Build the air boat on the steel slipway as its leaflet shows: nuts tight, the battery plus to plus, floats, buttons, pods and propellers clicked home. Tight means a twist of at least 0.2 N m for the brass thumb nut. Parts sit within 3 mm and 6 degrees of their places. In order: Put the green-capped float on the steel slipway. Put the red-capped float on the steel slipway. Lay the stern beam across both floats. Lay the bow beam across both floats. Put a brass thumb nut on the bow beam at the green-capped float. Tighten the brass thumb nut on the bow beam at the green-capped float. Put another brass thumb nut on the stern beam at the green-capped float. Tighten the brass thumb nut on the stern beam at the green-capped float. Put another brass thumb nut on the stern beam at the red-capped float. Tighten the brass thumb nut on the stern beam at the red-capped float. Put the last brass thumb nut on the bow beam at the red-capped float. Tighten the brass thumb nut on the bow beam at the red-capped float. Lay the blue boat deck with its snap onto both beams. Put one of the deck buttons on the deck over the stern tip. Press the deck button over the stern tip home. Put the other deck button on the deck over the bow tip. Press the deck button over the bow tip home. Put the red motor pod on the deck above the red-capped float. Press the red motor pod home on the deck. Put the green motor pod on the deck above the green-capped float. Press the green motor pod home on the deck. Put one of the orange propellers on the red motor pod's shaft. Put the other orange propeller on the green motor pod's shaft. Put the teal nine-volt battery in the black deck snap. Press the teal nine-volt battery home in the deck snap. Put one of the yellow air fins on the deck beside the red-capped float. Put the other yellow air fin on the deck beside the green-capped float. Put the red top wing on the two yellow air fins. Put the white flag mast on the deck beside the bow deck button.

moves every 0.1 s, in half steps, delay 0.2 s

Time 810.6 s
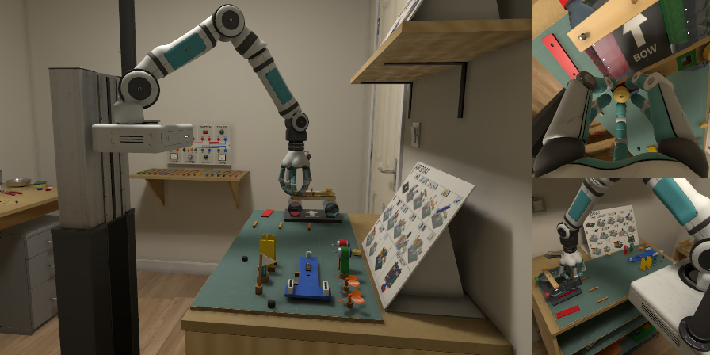C509 R528565599500600500514500401033t500475646i523492647m514520646r485520647l476492646e466423577

R498498498500394500500
R498498498500394500500
R496496500500396500500
R496496500500396500500
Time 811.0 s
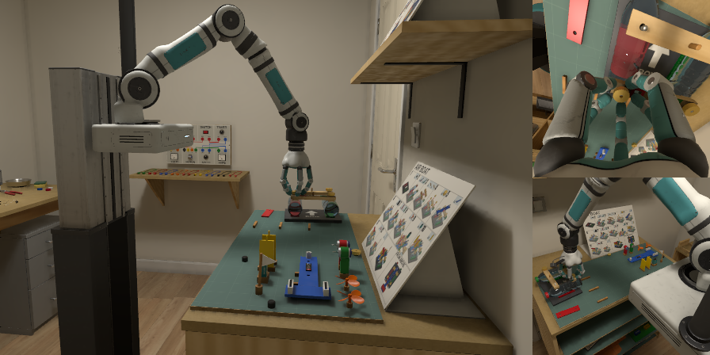C509 R528565599500600500581500441034t500475646i523492647m515520646r485520647l477492646e466423577

R498498498500394500500
R498498498500394500500
R498498498500396500500
R498498498500396500500
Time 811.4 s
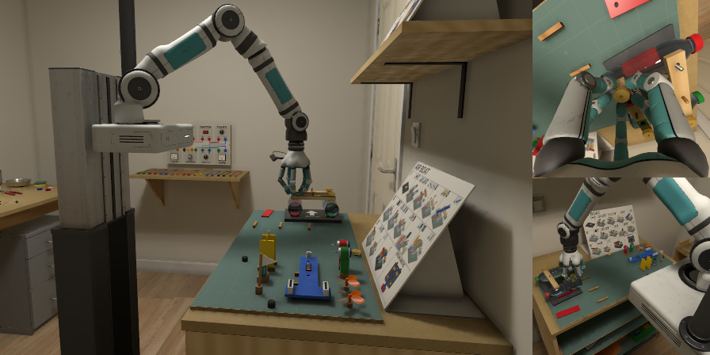C509 R527565599500600500599500516034t500475646i523492647m515520646r485520647l477492646e466423577

R498498498500394500500
R498498498500394500500
R496498498500396500500
R496498498500396500500
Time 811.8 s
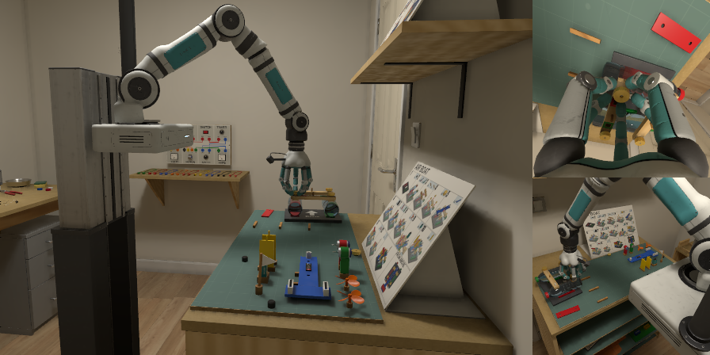C509 R528565599500600500558500582034t500475646i523492647m515520646r485520647l477492646e466423577

R498498500500394500500
R498498500500394500500
R498498498500394500500
R498498498500396500500
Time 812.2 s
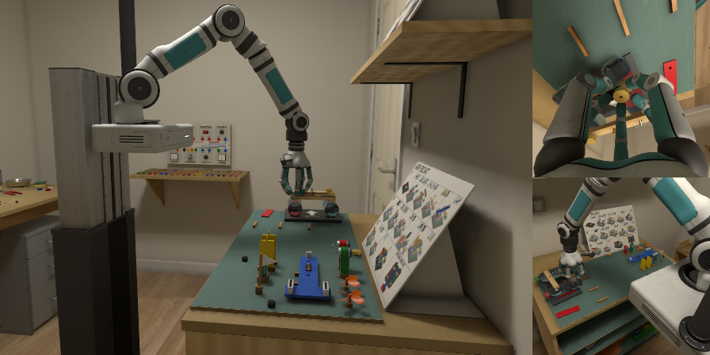C509 R527565599500600500482500598034t500475646i523492647m515520646r485520647l477492646e466423577

R498498498500396500500
R498498498500394500500
R496498498500394500500
R496496500500396500500
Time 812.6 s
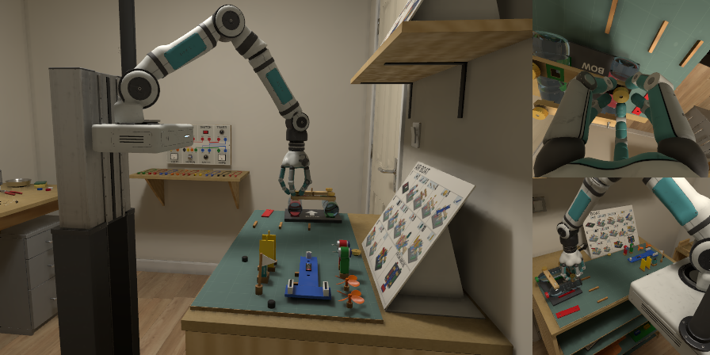C509 R528565599499600500417500556034t500475646i523492647m515520646r485520647l477492646e466423577

R498496500500408500500
R498498498502448500500
R498498498502484500500
R498498498
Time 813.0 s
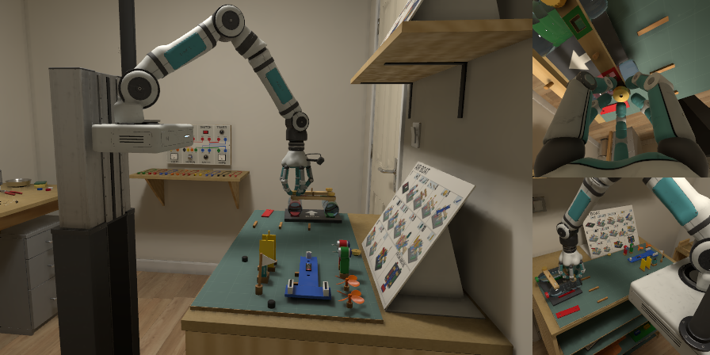C509 R527565599500600499401499489034t500475646i523492647m515520646r485520647l477492646e466423577

hold
Rt500502500i498501500m499498500r502498500l501501500
R498500498t500504500i495502500m497496500r503496500l504502500
Rt500504500r503496500
Rt500504500i495502500m497496500r503495500l504501500
R496498498500514498500t500504500i495502500m497496500r503495500l504501500
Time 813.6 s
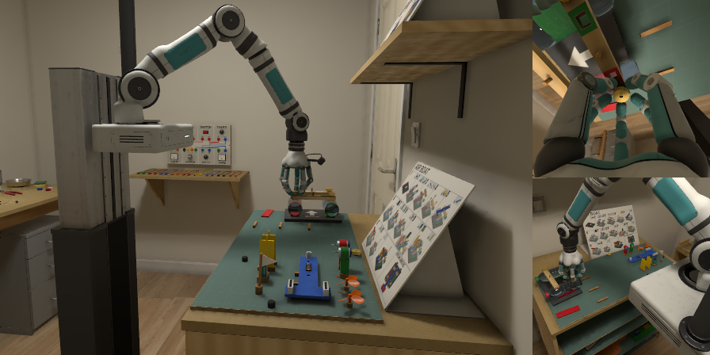C509 R527565599499600500401499487030t500477646i522493647m514518647r486519647l478493646e466424577

R496498498500552498500t500504500r503496500l504501500
R498498498500588500500t500501499i498501499m498499499r502498498l502500499
R498498498500602500500t500506497i491503495m494493495r506492494l508502495
R498500498500604500500t500510494i485506490m490488491r510486490l515504491
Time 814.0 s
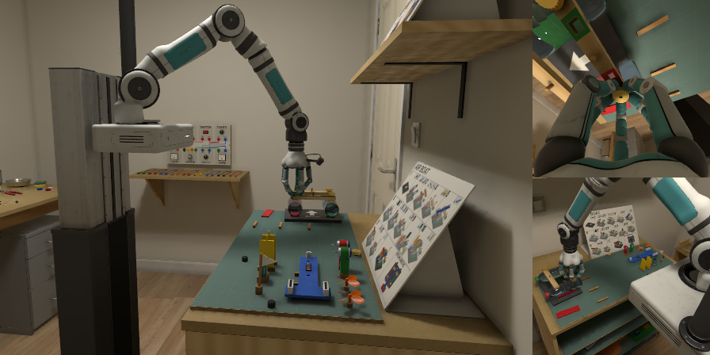C509 R527565599500600500400500504022t500481647i517494648m511515647r489515648l481494647e466423577

R498498500500606500500t500512493i482506489m489485489r511484489l517505490
R498496498500606500500
R498496498500606500500i484506490
R498496498500606500500i484507490m489487490
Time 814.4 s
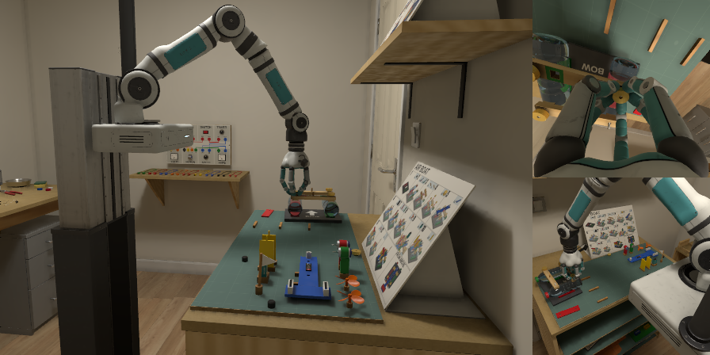C509 R527565599500600500432500574019t500482646i516494646m511514646r490514646l482495646e466424577

R498496498500606500500m488487490l517503491
R498496498500604498500
R498496498500604498500
R498496498500606500500
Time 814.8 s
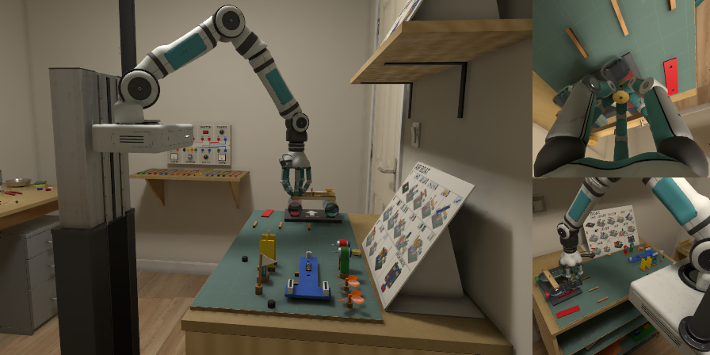C509 R527565599500600500505500600019t500483645i516494646m511513646r490514646l482495646e467424577

R498496498500606500500
R498496498500606500500
R498496498500606500500
R498496496500604500500
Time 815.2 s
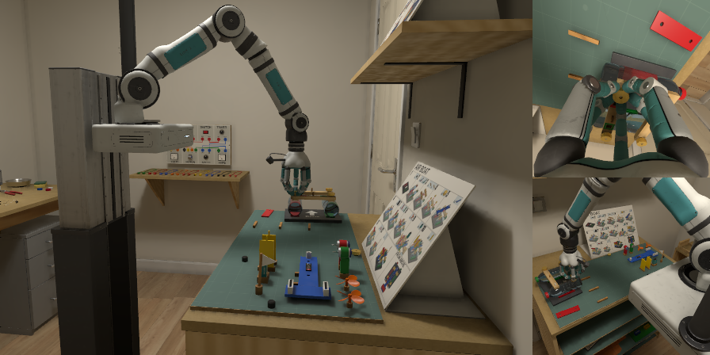C509 R527565599500600500575500566019t500482646i516495646m511514646r490514646l483495646e466424577

R496496496500604500500
R496496498500606500500
R496496498500606500500
R496496498500606500500
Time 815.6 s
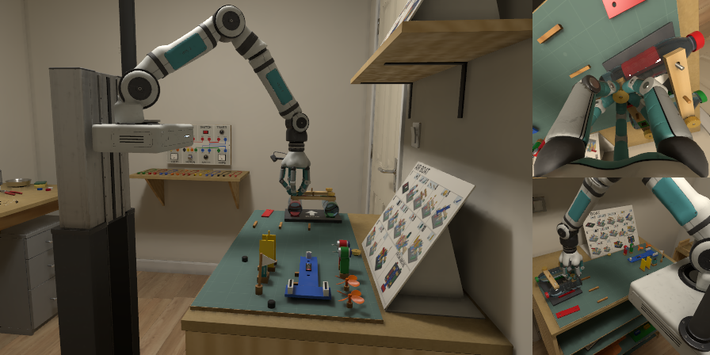C509 R528565599500600500600500493019t500482646i516495646m511514646r490514646l483495646e467424577

R496496498500606500500
R496496498500604498500
R496496498500604498500
R496496498500606500500
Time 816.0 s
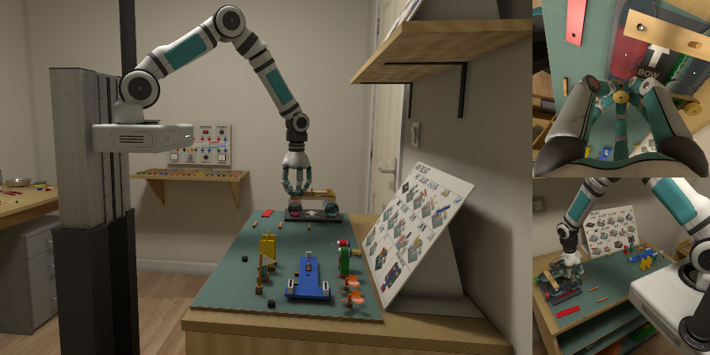C509 R528565599500600500565500424019t500482646i516495646m511514646r490514646l483495646e467424577

R496496498500606500500
R496496498500606500500
R496496498500604500500
R496496498500604500500
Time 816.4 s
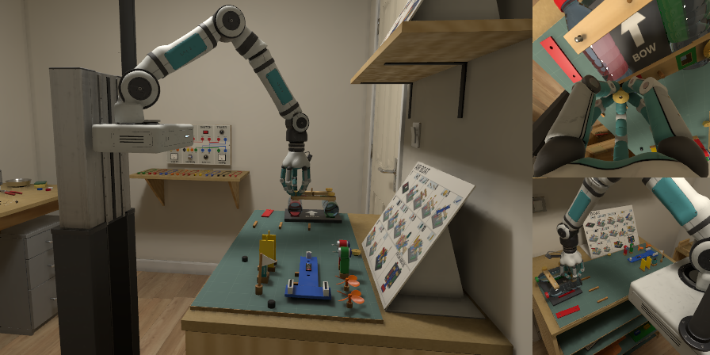C509 R528565599500600500491500400019t500482646i516495646m511514646r490514646l483495646e467424577

R496496498500602498500
R496496498500570498500
R496496500500528500500
Rt500511494m488488490l517504490
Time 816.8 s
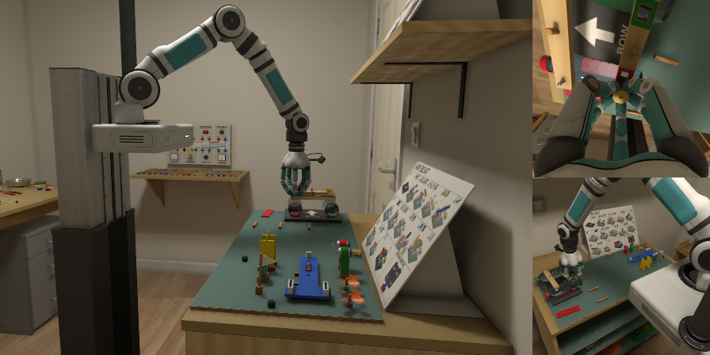C509 R528565599500600500423500436019t500482646i516494646m510514646r490514646l483495646e466424577

R498496500500500500500
Rt500509495i486506491m490490492r509487491l514503492
Rt500504498i494503497m496495497r504494497l506501497
Rt500499500i500499500m501500500r500501500l499500500
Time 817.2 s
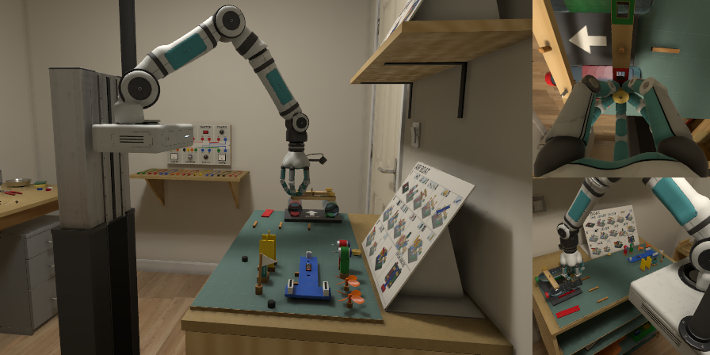C509 R528565599500600500416500446019t500482646i516494646m510514646r489514646l483494646e467424577

hold
R496496498500498500500t500499500i500500499m500500499r499500500
R496496498500466500500i500500499m500500499r499500499l499500499
R498498498500422500500t500498499i502500499m501502499r499501499l498499499
R498498498500400500500t500497500i503499500m502503500r498503500l497499500
R498498498500396500500
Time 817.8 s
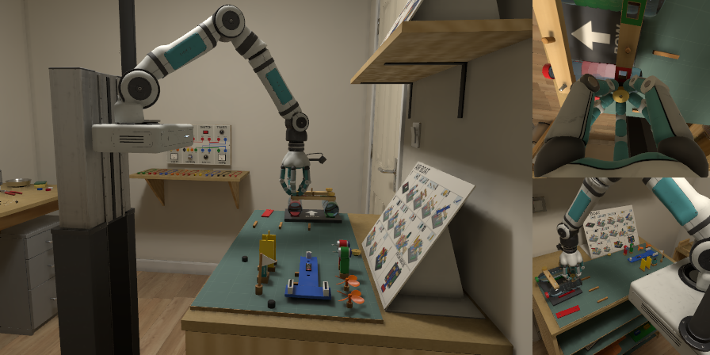C509 R527565599500600499427500431024t500480646i519494646m512515646r488515647l481494646e466423577

R498498498500394500500t500499500i503499500r498503500
R498498498502394500500t500499500m501502501l499499501
R496498498502394500500l499499501
R496496498500396500500i501500500r500501500
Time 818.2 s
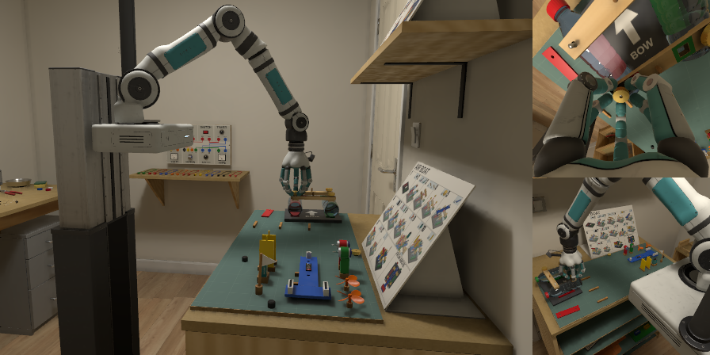C509 R528565599500600499498499400030t500477646i522493646m514518646r486518646l478493646e466424577

R498496500500396500500l499500500
R498498500500394500500t500499501
R498498498500394500500
R498498498500396500500
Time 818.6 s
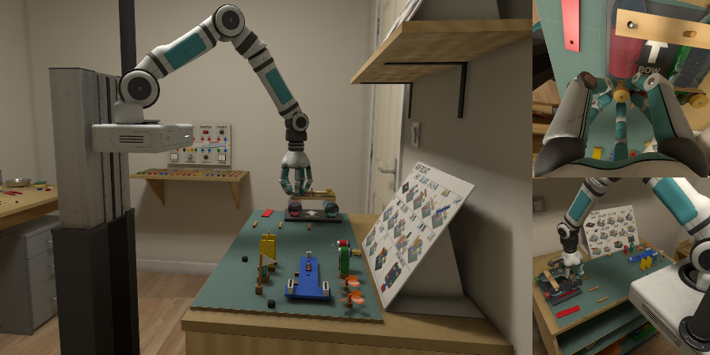C509 R527565599500600500570500428032t500476646i523493646m514519647r486519646l477492647e466423577

R498498498500396500500
R498498498500394500500
R498498498500394500500
R498498498500396500500
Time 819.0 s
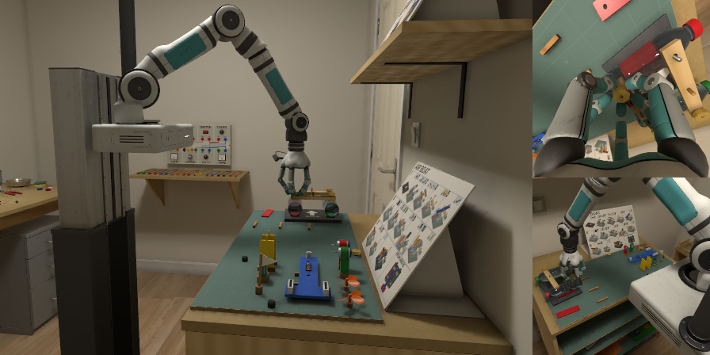C509 R528565599500600500600500500032t500475647i523493646m514519647r486519646l477493646e466423577

R496498498500396500500
R496498498500394500500
R498498500500394500500
R498498500500394500500
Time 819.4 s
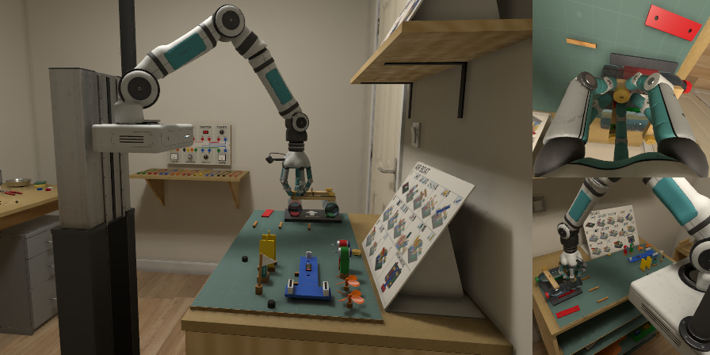C509 R527565599500600500570500571032t500475647i523493646m514519647r486519646l477493646e466423577

R498498498500396500500
R498498498500396500500
R498498498500394500500
R496496498500394500500
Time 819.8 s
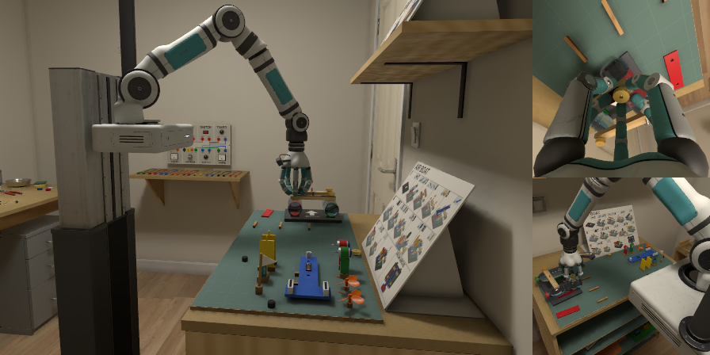C509 R528565599500600500499500600032t500475647i523493646m514519647r486519646l477493646e467424577

R496496498500396500500
R498498500500396500500
R498498500500394500500
R498498498500394500500
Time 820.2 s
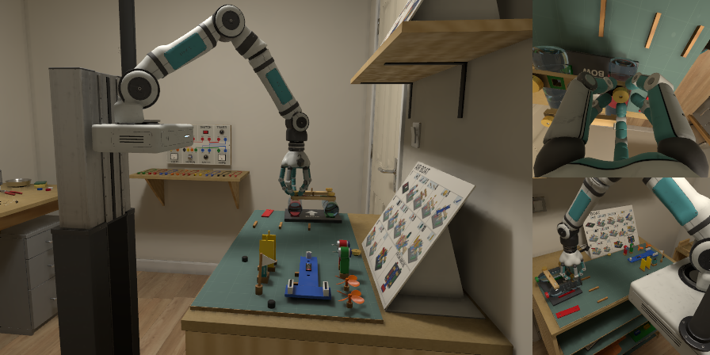C509 R527565599500600500428500569032t500475647i523493646m514519647r486519646l477493646e466423577

R498498498500396500500
R498498498502416500500
R498498498502456500500
hold
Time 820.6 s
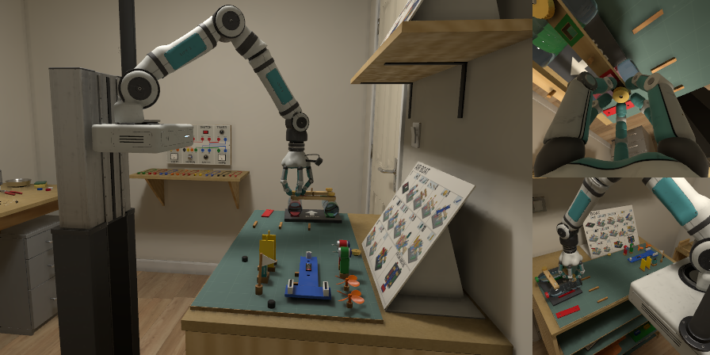C509 R527565599500600499400500499032t500475647i523493646m514519647r486519646l477493646e467424577

hold
Rt500502500m499499500l501500500
Rt500506500i496501500m497496500r502497500l504501500
hold
R496498498500508498500t500506500i496501500m497496500r503497500l505502500
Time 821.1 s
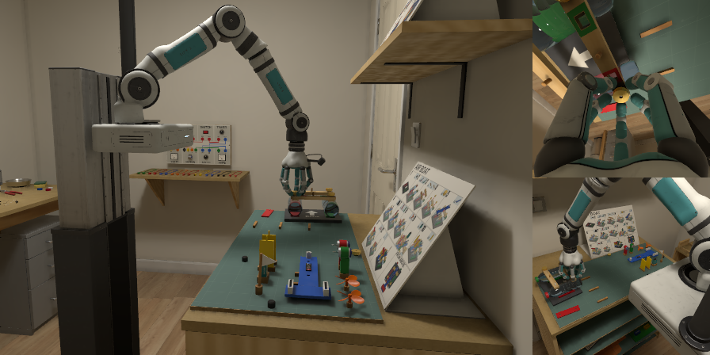C509 R528565599499600500401499487032t500476647i523493646m514519647r486519646l477493646e467424577

R496498498500544498500t500503500i496501500m497496500r503496500l505502500
R496498500500582500500t500500499i496501500l505502500
R498498498500600500500t500503499i499500500m498498499r500499500l502500499
R498498498500604500500t500508496i494502496m494494495r503495496l508502495
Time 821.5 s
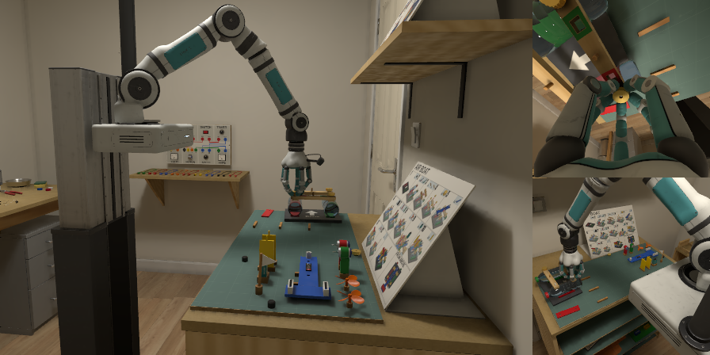C509 R528565599500600500400500501023t500481648i519494646m512515647r489516646l481494647e466423577

R498498498500606500500t500513494i488505492m490488491r507489492l514503491
R498498498500606500500t500515492i484506490m487484488r510485490l519505489
R498496498500606500500l518504490
R498496498500606500500r509486491
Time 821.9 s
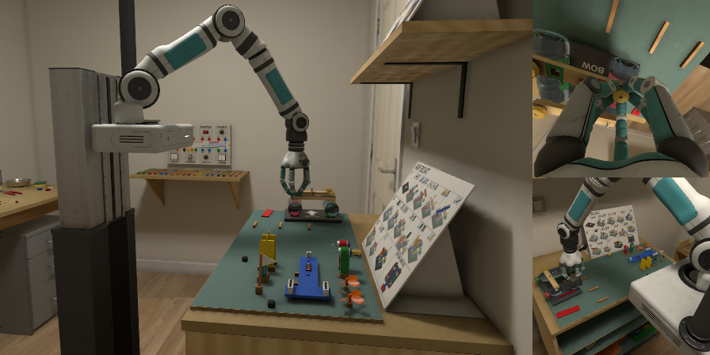C509 R527565599500600500429500571020t500482647i517494646m511514647r490515646l482495646e466424577

R498496498500606500500l518503490
R498496498500604500500i486505492
R498496498500604498500
R498496498500606498500
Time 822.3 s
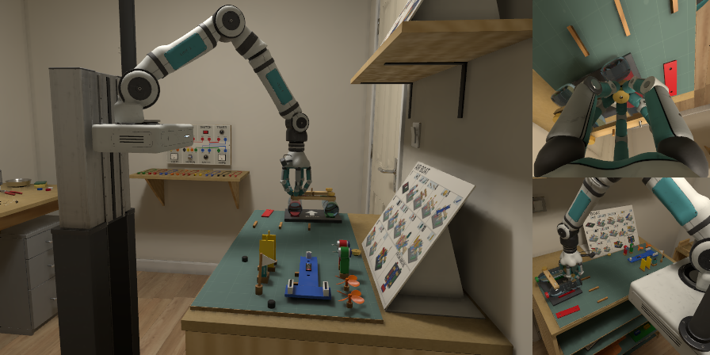C509 R527565599500600500501500600019t500483647i516494645m511514647r490515646l482496646e467424577

R498496498500606500500
R498496498500606500500
R498496498500606500500
R498496498500604500500
